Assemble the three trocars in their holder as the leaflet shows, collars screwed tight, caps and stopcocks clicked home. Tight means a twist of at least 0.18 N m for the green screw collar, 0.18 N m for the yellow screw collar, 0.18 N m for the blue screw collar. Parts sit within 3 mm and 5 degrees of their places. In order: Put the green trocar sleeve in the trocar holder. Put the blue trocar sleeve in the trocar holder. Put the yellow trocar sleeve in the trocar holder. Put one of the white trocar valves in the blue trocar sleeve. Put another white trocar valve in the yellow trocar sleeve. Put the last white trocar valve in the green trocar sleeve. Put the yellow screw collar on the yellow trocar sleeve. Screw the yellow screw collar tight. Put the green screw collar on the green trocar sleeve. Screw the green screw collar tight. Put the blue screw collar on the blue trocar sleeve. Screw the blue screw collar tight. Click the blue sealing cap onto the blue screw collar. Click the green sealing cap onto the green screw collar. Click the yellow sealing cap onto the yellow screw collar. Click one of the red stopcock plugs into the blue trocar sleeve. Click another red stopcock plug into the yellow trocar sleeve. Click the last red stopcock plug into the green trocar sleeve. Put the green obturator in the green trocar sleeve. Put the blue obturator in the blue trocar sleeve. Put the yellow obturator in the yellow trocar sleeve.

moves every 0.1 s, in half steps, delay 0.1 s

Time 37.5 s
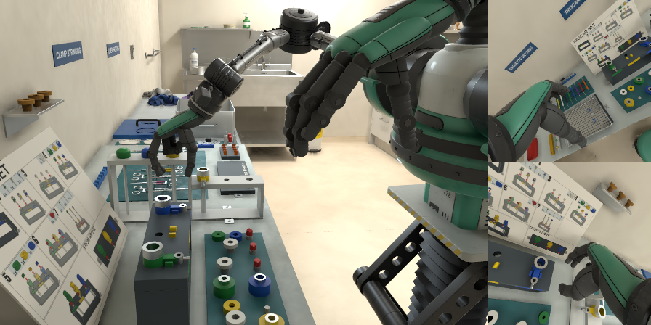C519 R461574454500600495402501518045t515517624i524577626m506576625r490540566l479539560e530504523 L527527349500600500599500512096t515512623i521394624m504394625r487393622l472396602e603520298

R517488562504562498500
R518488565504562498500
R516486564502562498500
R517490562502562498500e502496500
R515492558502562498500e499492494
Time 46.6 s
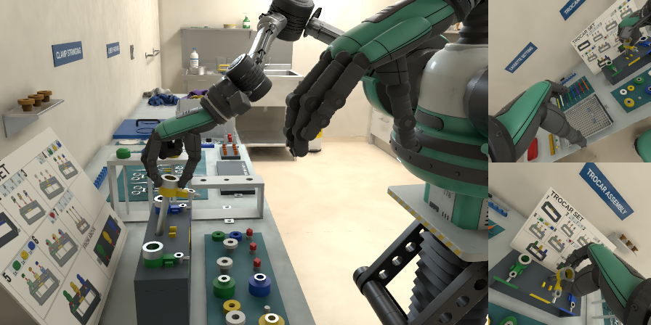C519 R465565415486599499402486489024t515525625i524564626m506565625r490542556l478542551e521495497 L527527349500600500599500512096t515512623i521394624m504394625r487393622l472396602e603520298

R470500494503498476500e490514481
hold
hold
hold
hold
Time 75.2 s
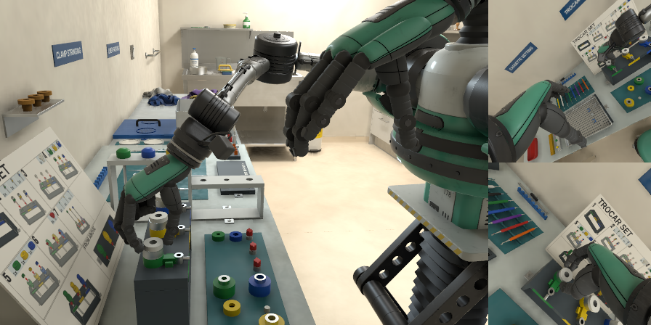C519 R463582391498600498407498463035t514520625i524569625m507570625r490541559l478541554e513518481 L527527349500600500599500512096t515512623i521394624m504394625r487393622l472396602e604520298

Ri500507500r500500502l500499503
Rr500500502l500500502
Rr500500502l500500502
Rr500500502
R500496500t500501500
R500482500r500501501
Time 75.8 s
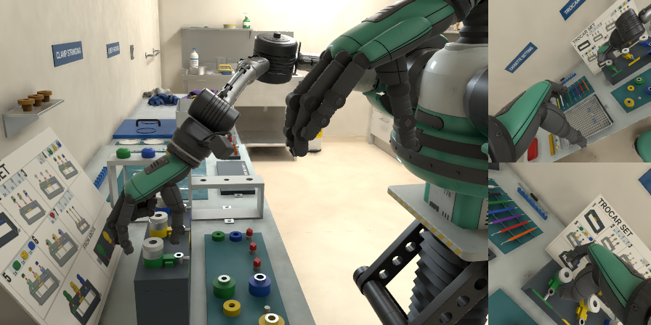C519 R463581391498600498407498463057t515511625i524582626m507583625r490539565l479539559e513518481 L527527349500600500599500512096t515512623i521394624m504394625r487393622l472396602e603520298

R504468500
R520466498498494500500
R541474497500488500500
R571496492502476500500e503484525
R600516490502464500500e503490527
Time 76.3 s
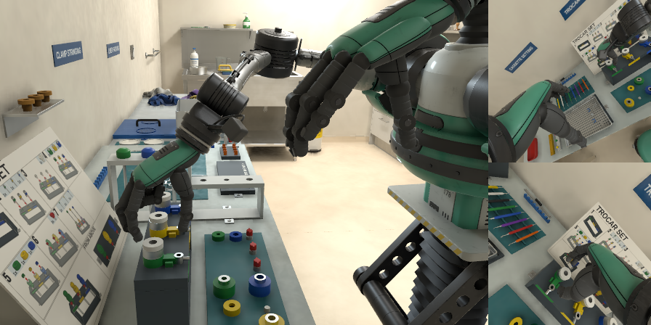C519 R468575390498600498409497458056t515511625i524582626m507583625r490540566l479539560e513516484 L527527349500600500599500512096t515512623i521394624m504394625r487393622l472396602e603520298

R616536488502460498500
R618542488500462498500
R616556488500462498500
R610562487502462498500e498520502
R598576490502464498500e497528490 Le500502500
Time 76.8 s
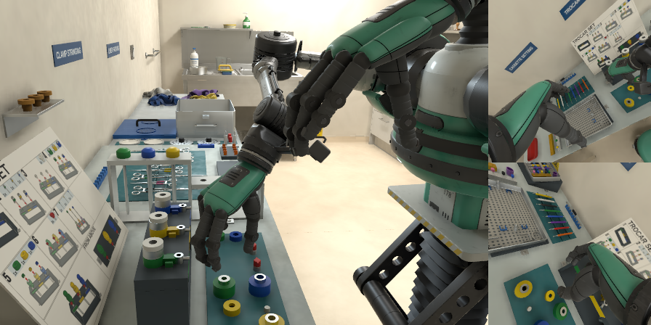C519 R497586387499600498428498430056t515511625i524582626m507583625r490540566l479539560e513517489 L527527349500600500599500512096t515512623i521394624m504394625r487393622l472396602e603520298

R580584491502468498500e496538485
R551584496500476498500e497546490
R521562496500486500500
R504534500500494500500
hold
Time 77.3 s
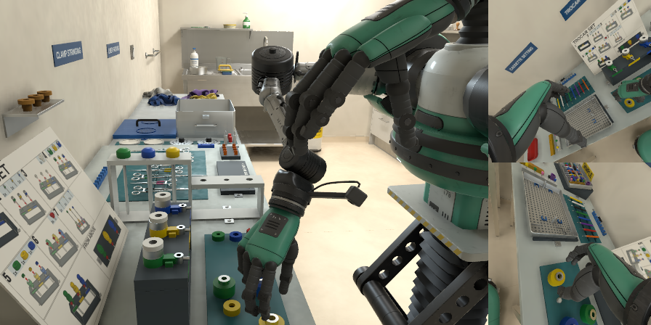C519 R511604386500600500445500417056t515511625i524582626m507583625r490540566l479539560e513526486 L526527349500600500599500512096t515512623i521394624m504394625r487393622l472396602e603520298

hold
hold
R498522500
R498544500
R500554500
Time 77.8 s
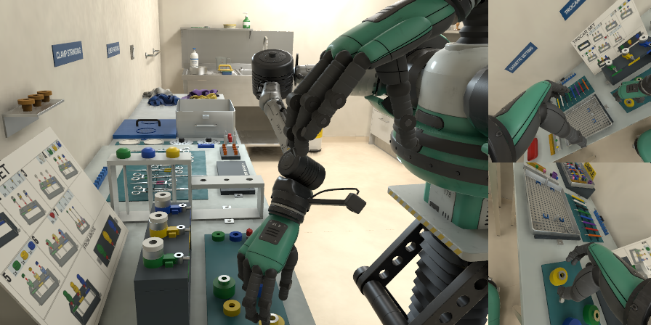C519 R511608386500600500445500417056t515511625i524582626m507583625r490540566l479539560e513528486 L527527349500600500599500512096t515512623i521394624m504394625r487393622l472396602e603520298

R500546500
R502528500
R500512500
R500500500
hold
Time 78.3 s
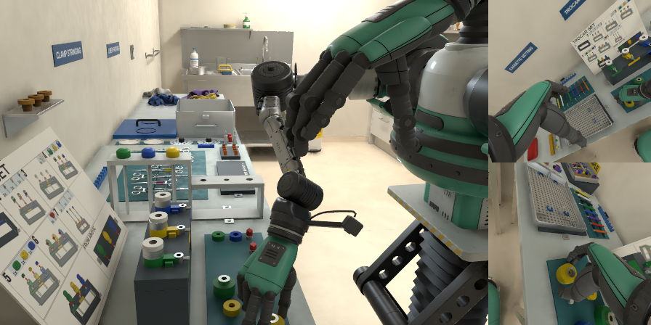C519 R511616386500600500445500417056t515511625i524582626m507583625r490540566l479539560e513534484 L527527349500600500599500512096t515512623i521394624m504394625r487393622l472396602e603520298

Rt500502500i500497500m500497500
Rt500508500i500492500m500492500
Rt500511500i500488500m500488500
Rt500511500i500493500m500489500
Rt500504500i500494500m500495500
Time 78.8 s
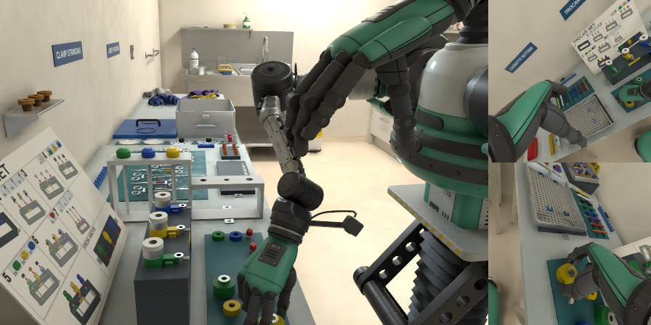C519 R511616386500600500445500417039t515519625i524573626m507573625r490540566l479539560e513534484 L527527349500600500599500512096t515512623i521394624m504394625r487393622l472396602e603520298

Rt500508498i499495499m499496499
Rt502529491i498485496m499487495r500500498l500500498
Rt505546479i497477492m499478490r500500497l501500497
R500496500t506548477i497475491m499476489
R500482500t506546478i497474490m499475489r500500497l501501497
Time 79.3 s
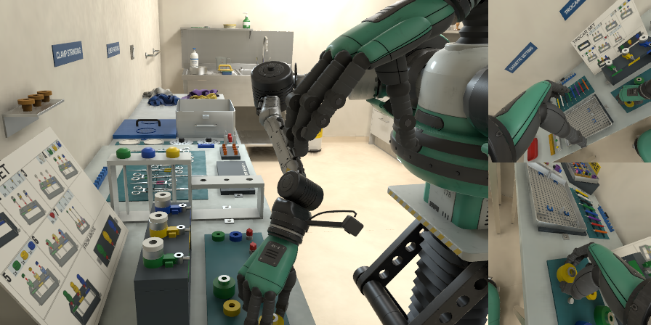C519 R511616386500600500445500417033t515523624i524570625m506571625r490540564l479539557e513534484 L527527349500600500599500512096t515512623i521394624m504394625r487393622l472396602e603520298

R496466502t505543481i497475492m499477491r500500497e497474508
R483456510498498500500t504537485i497478493m501480492l500500498e498464518
R467452522496494500500t503531489i496483495m501484494r500500497l500500498e500456532
R445442536494484501500t502523493i497487496m501488496l500500498
R430434546490474501500t501516496i497490498m500491498r500501497l500501498
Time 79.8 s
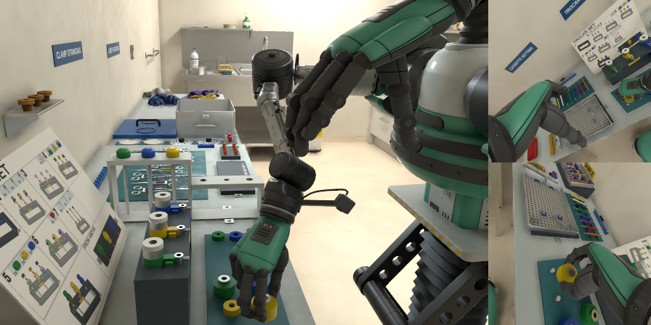C519 R507606388500600498447498415033t515522624i525570625m506571625r490540559l479540554e513528488 L527527349500600500599500512096t515512623i521394624m504394625r487393622l472396602e603520298

R428434548486468502500t501512498i499492499m500493499l500501498
R430438546486468502500i499493499
R433442542488472503500t502518496i498491498m500491497r499501499l500501499
R431440540488476503500t502522495i498490498m500491497l500501499e516516554
R433442542488474503500t502523494i498489497m500490496r499501499e513562556
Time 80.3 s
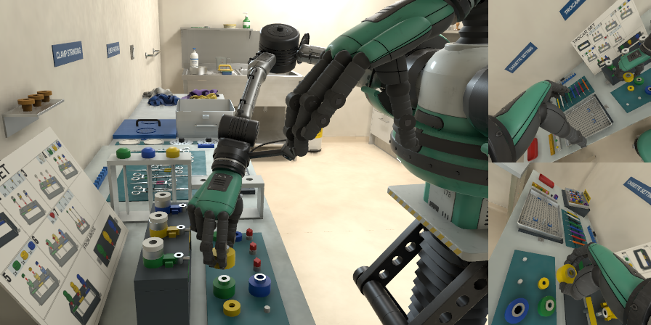C519 R489590399499599487470487405035t515521625i524569626m506570625r490541557l478541552e517514503 L527527349500600500599500512096t515512623i521394624m504394625r487393622l472396602e603520298

R428442550488470503500t502527493i498487497m500488496r500501499
R421436555485464504500i498487496r500502499
R417438555483460504500t503527492
R419446551481460504500t502526493
R435464541486470502500
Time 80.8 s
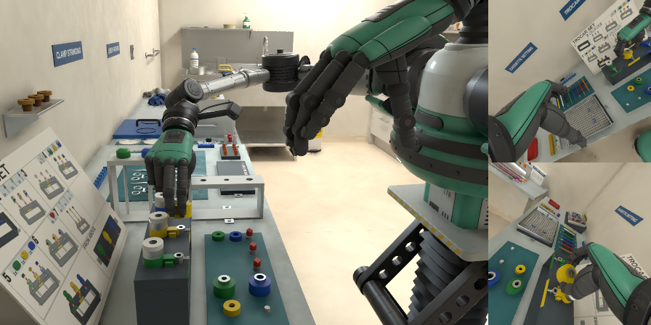C519 R469574412502597474498474403034t515521624i524569625m507570625r490543556l478542551e519528512 L527527349500600500599500512096t515512623i521394624m504394625r487393622l472396602e603520298

R450484530492482501500t503528492m499487495
R472510517498492502500
R489526507500496502500t503526493m500488496
R498522502
R500508500t502527492m500488496
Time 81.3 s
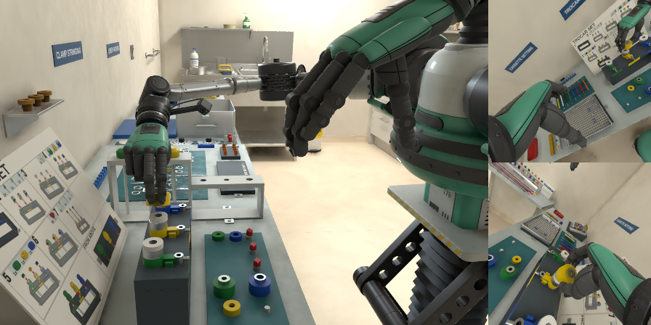C519 R460574418504595469511469406034t515521625i524569625m506570625r490543556l478542551e517534506 L527527349500600500599500512096t515512623i521394624m504394625r487393622l472396602e603520298

hold
hold
R500506500500498502500
R502512498499496506500
R502516498e500502500
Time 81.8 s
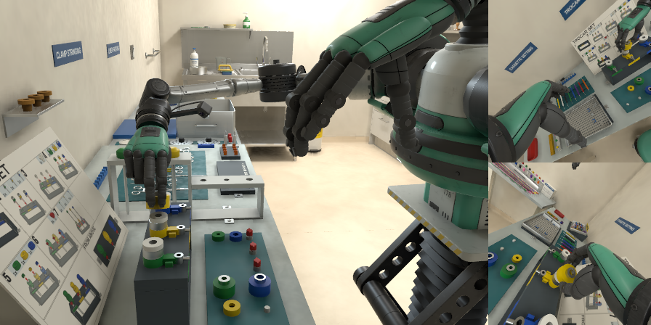C519 R460576417503595469512469406034t515521624i524569625m506570625r490543556l478542551e517534506 L527527349500600500599500512096t515512623i521394624m504394625r487393622l472396602e603520298

R502512498500498502500e500498500
R500508496502500500500
R501506490504500500500
R501504488514500502500
R501504488524500503500
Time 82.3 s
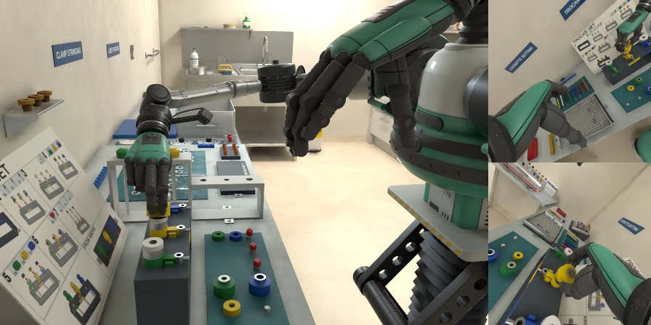C519 R460579416502596471513471405034t515521624i524569625m506570625r490543556l478542551e517535505 L527527349500600500599500512096t515512623i521394624m504394625r487393622l472396602e603520298

R501502494528500503500
R500504498524500503500
R500506502516500502500
R500506500
R502506498506500501500t501526493
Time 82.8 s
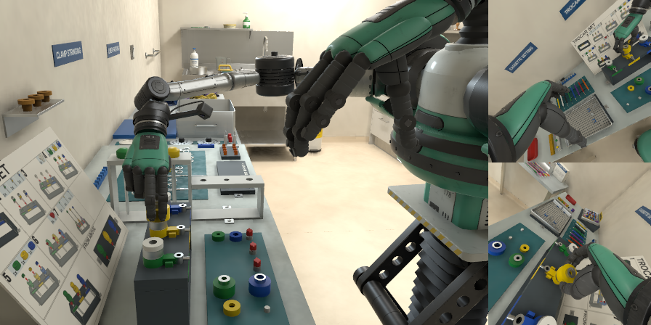C519 R460580416500599489514490402034t515521624i524569625m506570625r490543556l478542551e515529500 L527527349500600500599500512096t515512623i521394624m504394625r487393622l472396602e603520298

R501504494510500503500
R501504492514500504500
R501506494514500502500
R500508498510500501500t502525493i499488497
hold
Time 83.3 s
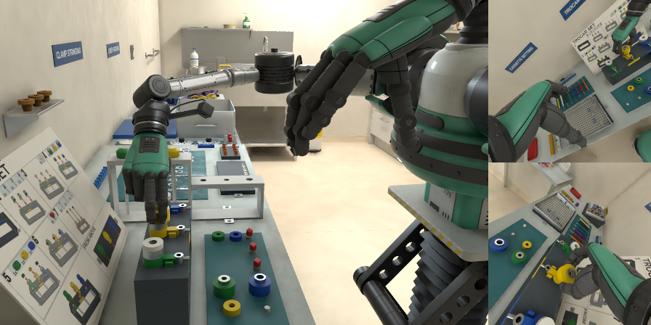C519 R460580415498600498514498401034t514521625i524569625m506570625r490543556l478542551e514527497 L527527349500600500599500512096t515512623i521394624m504394625r487393622l472396602e603520298

hold
R500486500
R502468500t502527493i498488497e498480500
R500460502494500499500e501482508
R499470506486500496500
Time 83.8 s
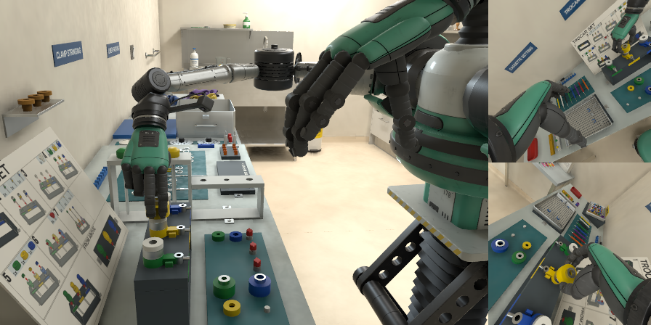C519 R460577415498600499514499401034t514521625i524569625m506570625r490543556l478542551e514525496 L526527349500600500599500512096t515512623i521394624m504394625r487393622l472396602e603520298

R499486510476502495500t502525493
R498500514468504496500
R498508516464504496500
R498506516466502496500
R499504508478500497500
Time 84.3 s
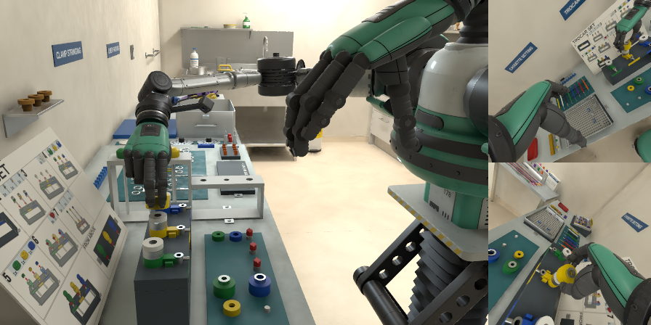C519 R460575417501597475511475404034t514521624i524569625m506570625r490543556l478542551e516530504 L527527349500600500599500512096t515512623i521394624m504394625r487393622l472396602e604520298

hold
hold
hold
hold
hold
R500506502500498500500
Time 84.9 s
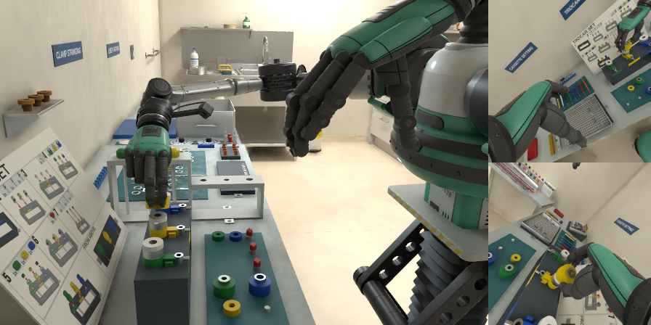C519 R460575417502595469511469406034t514521624i524569625m506570625r490543556l478542551e518534506 L527527349500600500599500512096t515512623i521394624m504394625r487393622l472396602e604520298

R500510502
R502514500500498502500
R502512498
R500510496502498500500
R501504492506500501500
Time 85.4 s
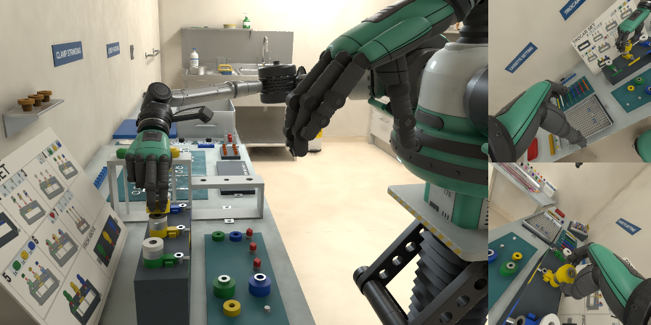C519 R460577417501595469513469406034t514521624i524569625m506570625r490543556l478542551e518535506 L527527349500600500599500512096t515512623i521394624m504394625r487393622l472396602e604520298

R501504488514500502500e492478485
R501504488522500503500
R501504494526500503500
R500504498526500503500
R500506502516500502500
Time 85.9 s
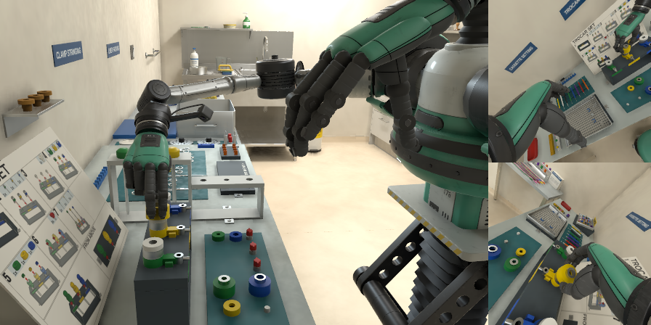C519 R460579415500598482513482403034t514521624i524569625m506570625r490543556l478542551e516531502 L527527349500600500599500512096t515512623i521394624m504394625r487393622l472396602e603520298

R500506500508500501500
R500506498506500501500
R501504494512500503500
R501504494514500504500
R500506496514500502500
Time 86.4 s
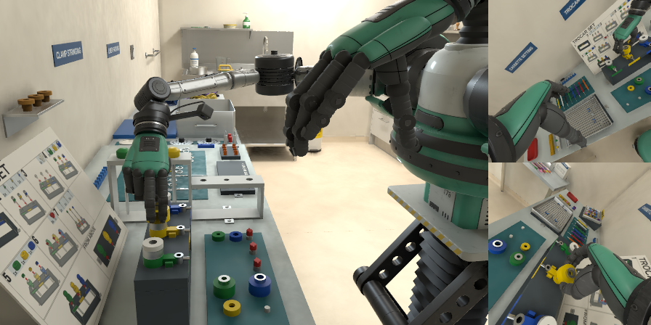C519 R460580415499600493514493401034t514521624i524569625m506570625r490543556l478542551e515528498 L527527349500600500599500512096t515512623i521394624m504394625r487393622l472396602e603520298

R500508498
hold
R500508502502500500500t503526493
Rt504527492i498487497
hold
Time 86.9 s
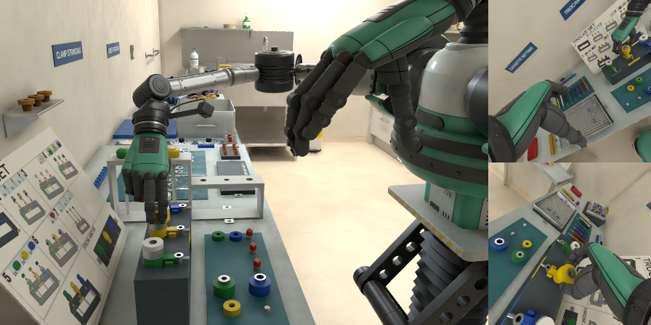C519 R460580415498600499513499401034t514521624i524569625m506570625r490543556l478542551e514526496 L527527349500600500599500512096t515512623i521394624m504394625r487393622l472396602e603520298

R500504500
R500486500
R500468500
R500462502494500499500
R501472506484500498500t501525493e504496521
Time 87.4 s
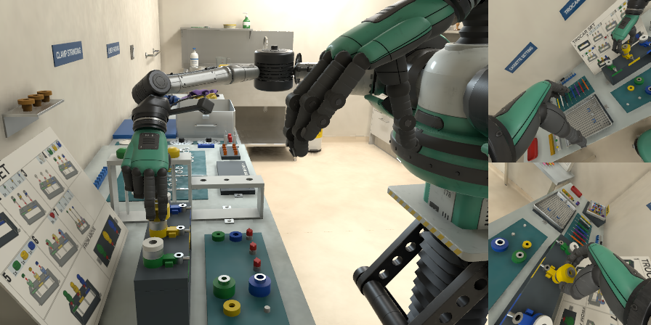C519 R460578415498600499514500401034t516521624i524569626m506570625r490543556l478542551e514525496 L527527349500600500599500512096t515512623i521394624m504394625r487393622l472396602e603520298

R501488510474502495500
R498498514468502496500
R496504514464502496500t501524494i498487497m500489496
R496506514466502496500
R499506508478502495500
